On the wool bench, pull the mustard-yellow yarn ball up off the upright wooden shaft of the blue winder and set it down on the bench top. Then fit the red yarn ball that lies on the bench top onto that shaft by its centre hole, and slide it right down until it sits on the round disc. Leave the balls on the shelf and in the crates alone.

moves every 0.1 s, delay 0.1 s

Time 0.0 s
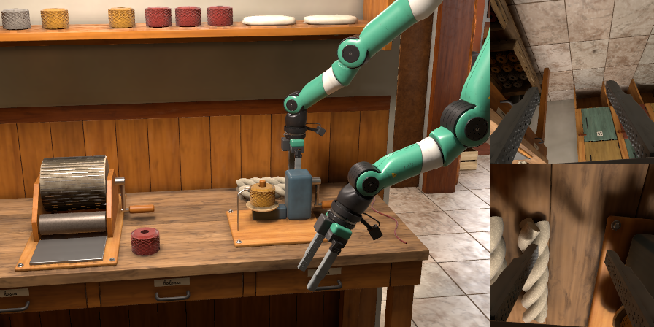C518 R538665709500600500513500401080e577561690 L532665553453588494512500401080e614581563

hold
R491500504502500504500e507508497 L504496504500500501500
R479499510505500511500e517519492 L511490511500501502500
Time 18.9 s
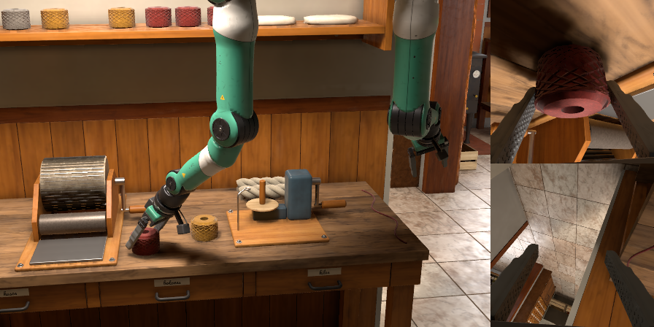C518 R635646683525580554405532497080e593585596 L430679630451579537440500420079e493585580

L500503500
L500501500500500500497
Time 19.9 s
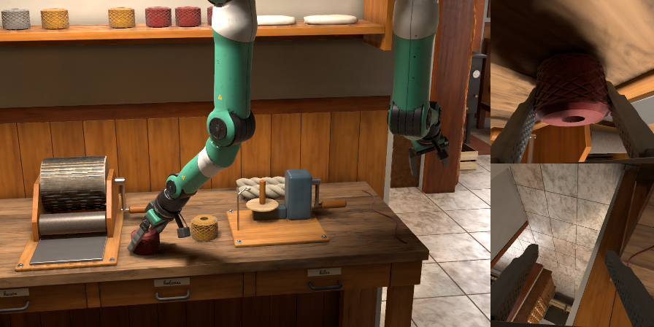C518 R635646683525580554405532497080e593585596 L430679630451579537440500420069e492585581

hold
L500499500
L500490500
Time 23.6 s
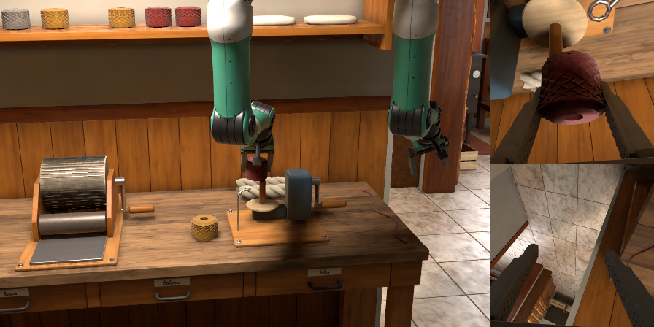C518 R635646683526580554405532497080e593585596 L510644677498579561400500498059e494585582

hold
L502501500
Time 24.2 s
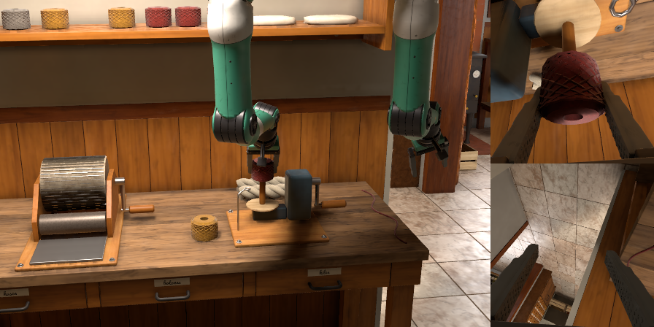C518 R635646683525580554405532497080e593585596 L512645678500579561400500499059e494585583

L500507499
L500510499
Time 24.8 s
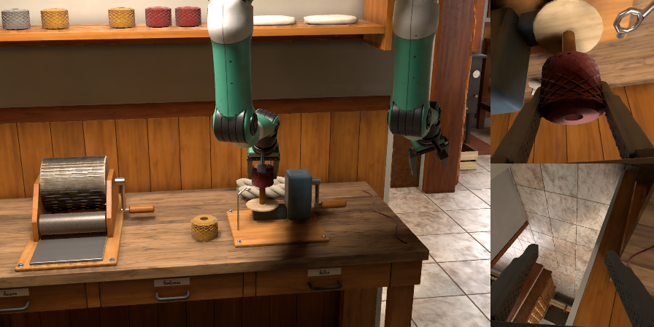C518 R635646683525580554405532497080e593585596 L512652678500579561400500499059e495585585

L500535500
L500532500
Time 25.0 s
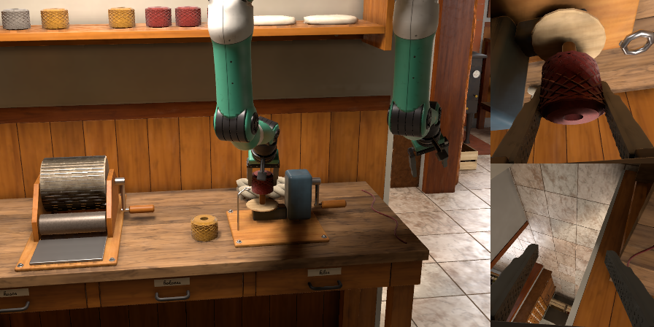C518 R635646683525580554405532497080e593585596 L512658678500579561400500499059e495585587

L500526500500500500521
L500516500
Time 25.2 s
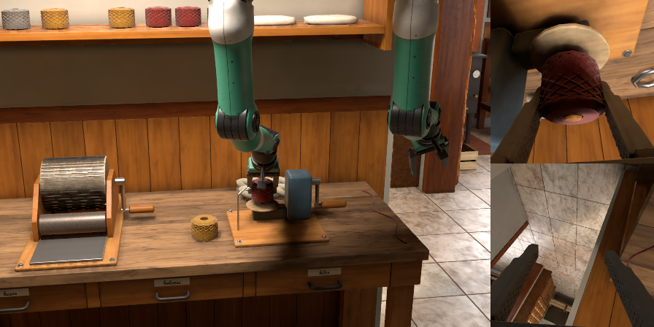C518 R635646683525580554405532497080e593585596 L512663678500579561400500499060e496584589

hold
hold
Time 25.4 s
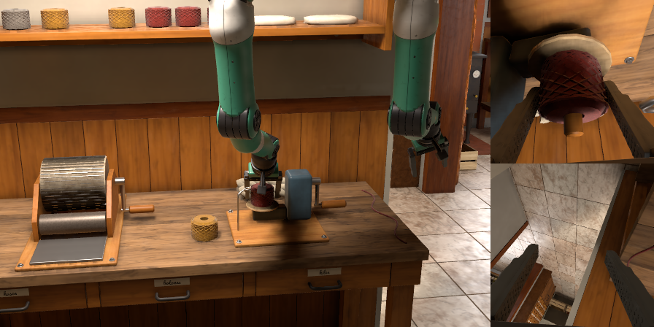C518 R635646683525580554405532497080e593585596 L512665678500579561400500499080e496584590

hold
hold
L500491492
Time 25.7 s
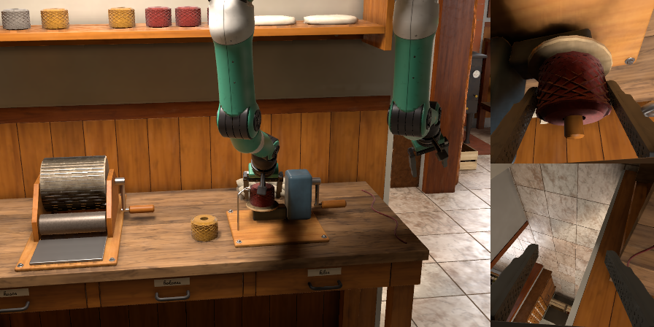C518 R635646683525580554405532497080e593585596 L512665678500579561400500499080e496584590

L500480484
L500467473
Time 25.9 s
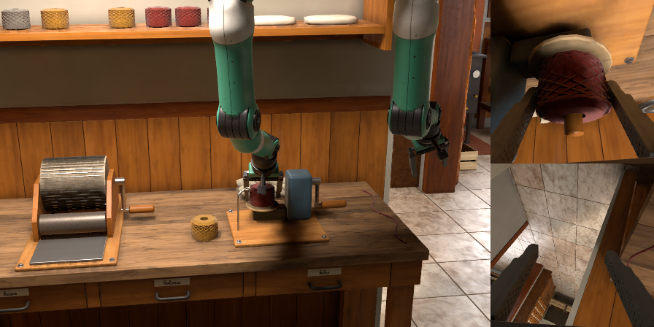C518 R635646683525580554405532497080e593585596 L512662676500579561400500499080e495585587

L500458467
L500453466502501500500
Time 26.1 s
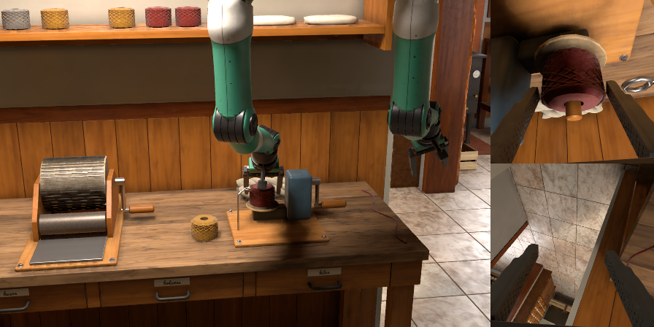C518 R635646683525580554405532497080e593585596 L512656671500579561400500499080e493585580

L500453469504502500500
L500460476505502500500
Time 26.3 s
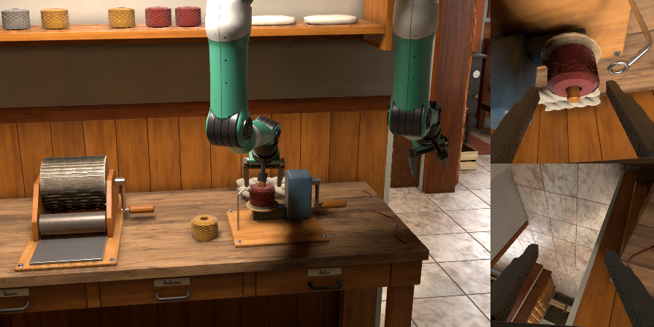C518 R635646683525580554405532497080e593585596 L513648665500578562400500500080e490585572

L500470483504502500500
L500482490503501500500
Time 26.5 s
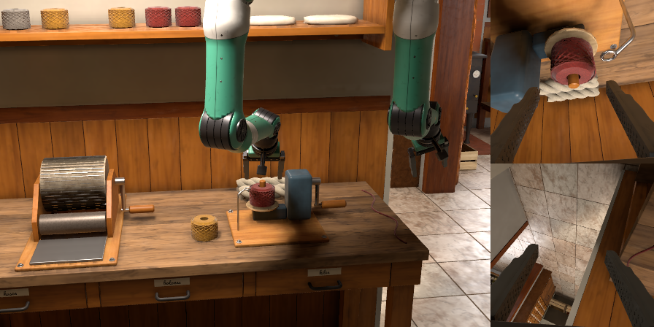C518 R635646683525580554405532497080e593585596 L513642662501577564400500501080e487584567

hold
hold
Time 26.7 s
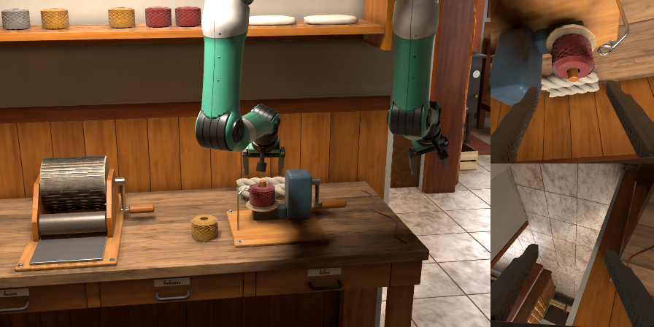C518 R635646683525580554405532497080e593585596 L513640660501576565400500502080e486583566

hold
hold
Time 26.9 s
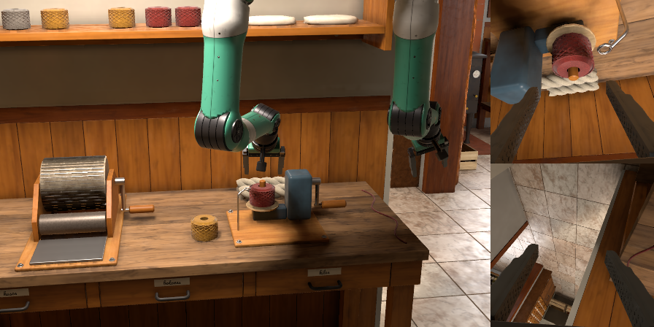C518 R635646683525580554405532497080e593585596 L513640660501576565400500502080e486583566

hold
hold
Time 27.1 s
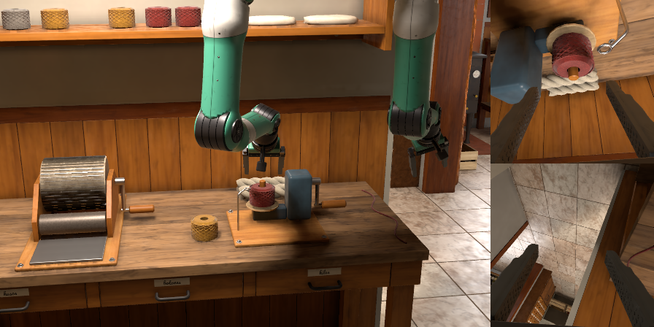C518 R635646683525580554405532497080e593585596 L513640660501576565400500502080e486583566

hold
hold
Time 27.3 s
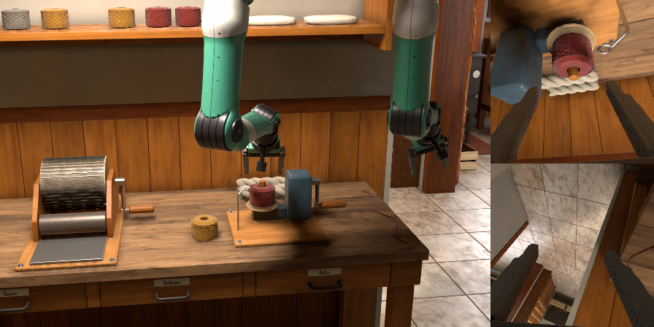C518 R635646683525580554405532497080e593585596 L513640660501576565400500502080e486583566

hold
hold
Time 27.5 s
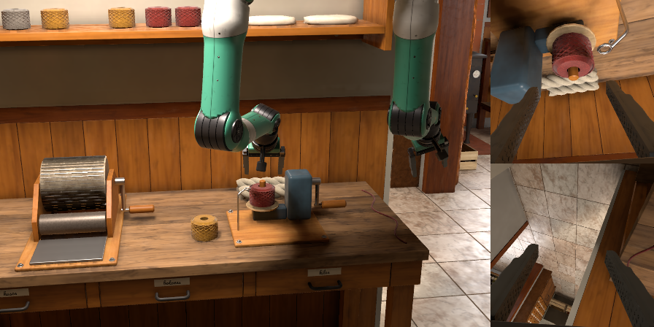C518 R635646683525580554405532497080e593585596 L513640660501576565400500502080e486583566

done
